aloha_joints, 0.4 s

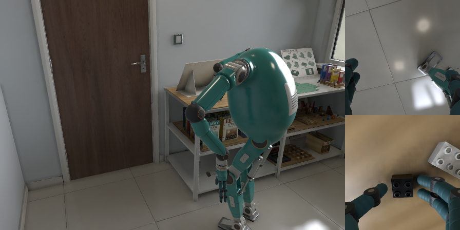R joints 73 74 -71 125 76 -77 42, 376 -236 811, 0 0 -100, 89 46 0, 45, tips 0 -32 146, 12 30 147, -12 31 146. L joints 25 70 -111 106 -21 -38 -107, -8 395 521, 0 -1 -100, 67 -75 1, 126, tips 0 75 145, 12 -74 147, -12 -74 147. Torso joints 449. Base. Camera -546 1545 1480, 56 -74 -38, -80 -60 0
[0.436, 1.230, -1.944, 1.854, -0.371, -0.666, -1.864, 1.00, 0.000, 0.075, 0.145, 0.012, -0.074, 0.147, -0.012, -0.074, 0.147, 1.270, 1.284, -1.245, 2.181, 1.326, -1.345, 0.730, 0.36, 0.000, -0.032, 0.146, 0.012, 0.030, 0.147, -0.012, 0.031, 0.146, 0.449, 0.000, 0.000, 0.000]

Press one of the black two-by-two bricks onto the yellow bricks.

[0.436, 1.230, -1.944, 1.854, -0.370, -0.666, -1.864, 1.00, 0.000, 0.075, 0.145, 0.012, -0.074, 0.147, -0.012, -0.074, 0.147, 1.272, 1.283, -1.243, 2.178, 1.330, -1.347, 0.731, 0.28, 0.000, -0.027, 0.146, 0.012, 0.026, 0.147, -0.012, 0.026, 0.146, 0.449, 0.000, 0.000, 0.000]
